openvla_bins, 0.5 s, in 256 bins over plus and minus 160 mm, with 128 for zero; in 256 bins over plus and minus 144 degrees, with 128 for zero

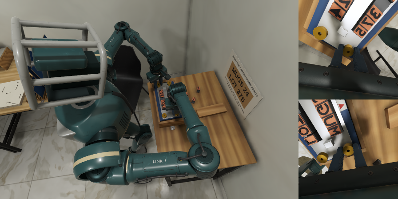R 148 71 846, 14 53 84, 99 -6 -13, 23. L 56 -90 963, 13 54 83, -86 48 -18, 23. Base. Camera 856, -14 -53 -84

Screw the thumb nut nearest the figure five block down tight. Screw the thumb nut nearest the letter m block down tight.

128 128 128 136 158 176 36 129 128 128 136 158 176 33 128 128 128
